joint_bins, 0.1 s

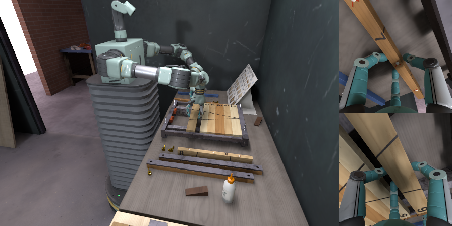R joints 85 10 -106 88 -117 88 112, 472 4 77, -5 -2 -100, -52 85 1, 48, tips 0 -27 144, 41 22 147, -20 7 143. L joints 78 54 -104 110 -130 84 -62, 436 287 43, 0 0 -100, -13 -99 0, 40, tips 0 28 146, 24 -14 146, -24 -14 146. Torso joints 433. Base. Camera 555 -1048 663, -21 85 -48, 97 23 -3

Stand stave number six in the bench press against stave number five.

128 128 128 128 128 128 128 90 128 126 128 130 129 128 127 129 128 128 128 128 128 128 128 128 58 128 126 128 127 128 128 129 129 128 128 128 128 128
